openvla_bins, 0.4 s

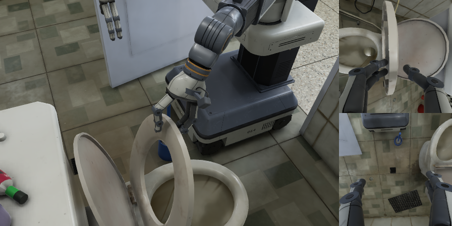R -193 -291 1017, 0 65 76, 39 70 -60, 126, tips 0 -75 146, 12 74 147, -12 74 147. L -4 36 777, -40 83 38, -82 -15 -55, 32, tips 0 25 145, 12 -24 147, -12 -24 147. Camera 1377, 0 -65 -76

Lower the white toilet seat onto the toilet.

128 128 128 128 128 128 255 128 128 128 128 128 128 128 128 128 197 143 152 155 115 154 63 128 128 128 128 128 128 128 128 128
